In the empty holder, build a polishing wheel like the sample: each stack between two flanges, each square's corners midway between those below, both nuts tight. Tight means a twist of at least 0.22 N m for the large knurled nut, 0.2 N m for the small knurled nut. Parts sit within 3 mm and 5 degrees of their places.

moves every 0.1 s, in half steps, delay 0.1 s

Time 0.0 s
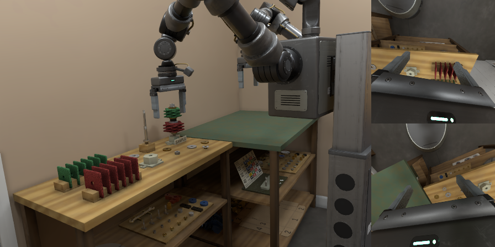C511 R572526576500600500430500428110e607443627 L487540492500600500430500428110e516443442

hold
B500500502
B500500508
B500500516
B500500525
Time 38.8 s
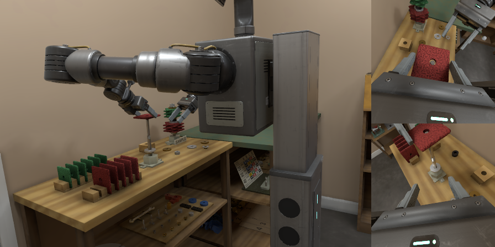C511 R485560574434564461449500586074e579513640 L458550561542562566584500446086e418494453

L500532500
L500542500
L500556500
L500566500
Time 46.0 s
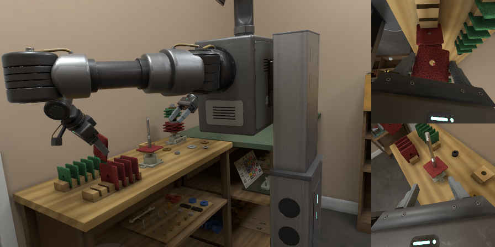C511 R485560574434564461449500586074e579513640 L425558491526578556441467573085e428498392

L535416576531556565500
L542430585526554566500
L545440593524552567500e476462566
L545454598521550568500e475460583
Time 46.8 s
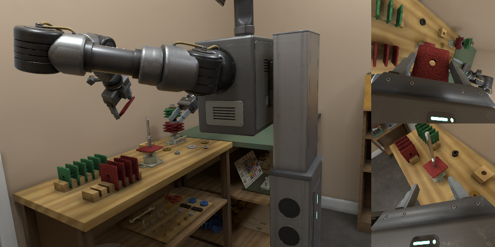C511 R485560574434564461449500586074e579513640 L442535527501571570552440560085e420484420

L548508601507544575500e503484639
L543522597505542574500e515494643
L538534588502536566500
L526542566501524544500
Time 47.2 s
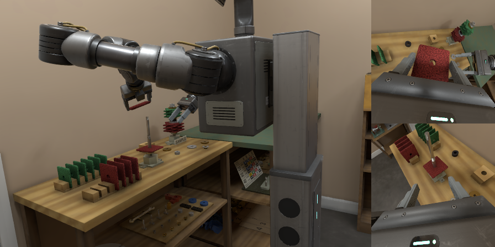C511 R485560574434564461449500586074e579513640 L452536549488565575592479532085e420480450

L514542539499510522500
L504532517
L499522506
L498512504
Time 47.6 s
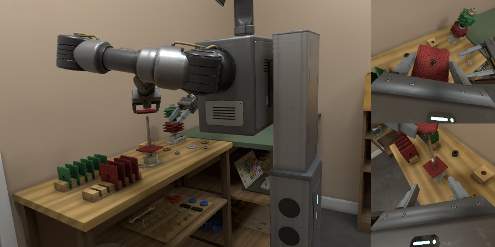C511 R485560574434564461449500586074e579513640 L456544559483562577598500521085e423486465

L501508503
hold
hold
hold
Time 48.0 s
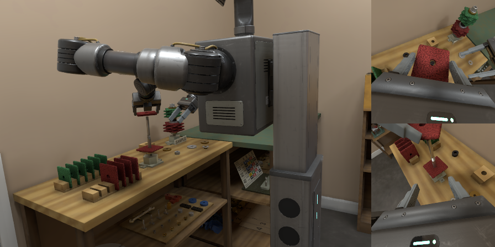C511 R485560574434564461449500586074e579513640 L456546560483562577598500522085e422488466

L500506504500502500500
L502510510
L501512509
L501512503
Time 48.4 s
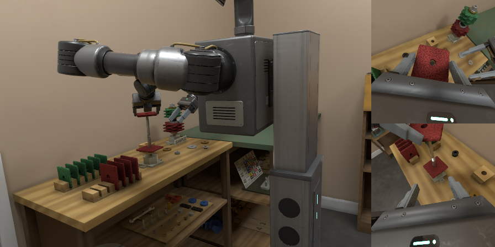C511 R485560574434564461449500586074e579513640 L457547561484562577598500521085e422489466

L500512500
L501514498
L500522500
L500530500
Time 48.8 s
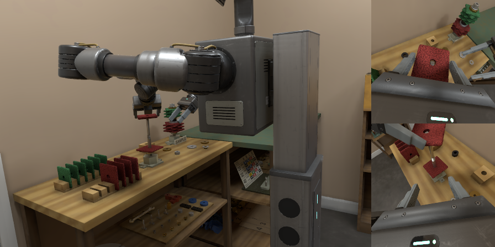C511 R485560574434564461449500586074e579513640 L457550561484562577598500521085e422492467

L500546500
L500558500
L499562497
L499560497e498558488
